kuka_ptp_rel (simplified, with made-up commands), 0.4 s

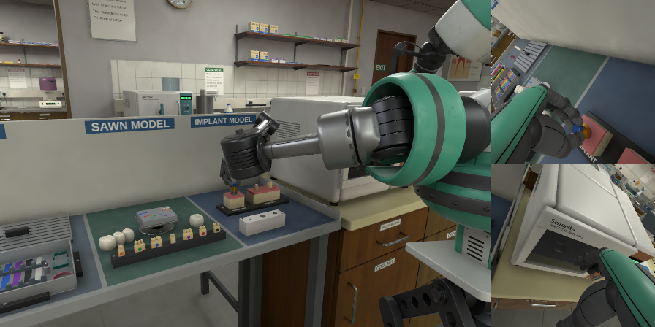R joints 118 35 -76 120 -97 101 -96, 392 -30 333, 0 0 -100, 100 0 0, 96, tips 15 -12 123, 21 106 124, 4 106 125, -13 107 122, -28 104 102. L joints 66 58 -57 88 39 -108 105, 527 444 96, 0 -1 -100, -4 -100 1, 6, tips 15 -35 124, 23 -55 125, 6 -57 125, -10 -40 61, -21 -40 55. Torso joints 277. Base. Camera -468 551 411, 96 -14 -24, -14 -99 2

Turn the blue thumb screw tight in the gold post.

R: PTP_REL {A1 0.00, A2 -0.02, A3 -0.01, A4 -0.06, A5 -0.01, A6 -0.01, A7 -0.04}
L: PTP_REL {A1 -3.78, A2 11.47, A3 0.11, A4 10.96, A5 4.16, A6 19.76, A7 -20.76}
L: GRIP(0.0)
L: SET_thumb({thumb_x -0.7, thumb_y -2.3, thumb_z -1.1})
L: SET_index({index_x -0.3, index_y 1.5, index_z 0.6})
L: SET_ring({ring_x 0.1, ring_y 0.0, ring_z -2.5})
L: SET_little({little_x -0.5, little_y 0.2, little_z -2.4})
